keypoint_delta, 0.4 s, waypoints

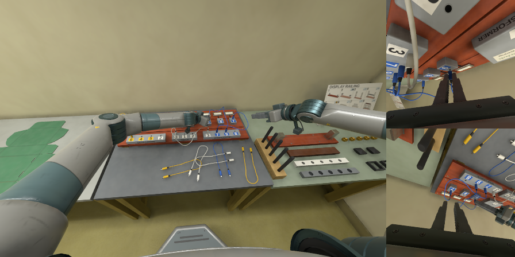R 350 472 544, -31 67 68, -91 -2 -40, 21. L 98 594 662, 49 56 67, -81 1 59, 10. Base. Camera 682, 0 73 69, 100 0 0

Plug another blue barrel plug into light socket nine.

R500500500 L499519499508500494491501506 B500500500
